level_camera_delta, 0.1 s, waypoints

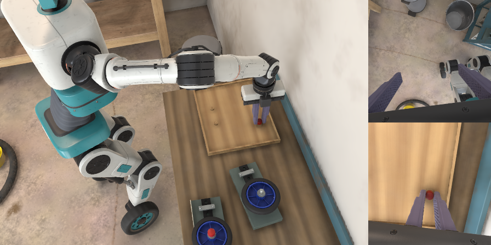R 167 964 712, 1 100 0, 100 -1 10, 19. L -411 741 1259, 0 100 0, 57 0 -82, 128. Base. Camera 994, -8 80 60, 99 10 0

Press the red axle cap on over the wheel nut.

R500501501500500501508 L500500500 B500500500
